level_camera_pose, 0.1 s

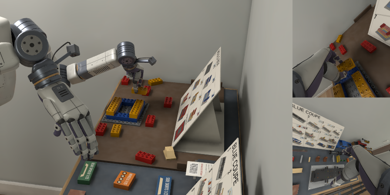R -147 518 796, 0 100 0, 77 0 -63, 96, tips 15 -12 123, 21 106 124, 4 106 125, -13 107 122, -28 104 102. L -19 787 1630, 1 100 0, -27 0 -96, 15, tips 16 -26 124, 16 -67 125, 6 -45 63, -10 -43 56, -22 -42 50. Base. Camera 1742, 1 45 89, 100 -2 0
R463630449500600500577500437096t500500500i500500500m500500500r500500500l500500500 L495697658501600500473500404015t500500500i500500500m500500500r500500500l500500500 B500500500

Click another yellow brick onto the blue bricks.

L493698656500600500479500402000t502479494i503521493l500500501
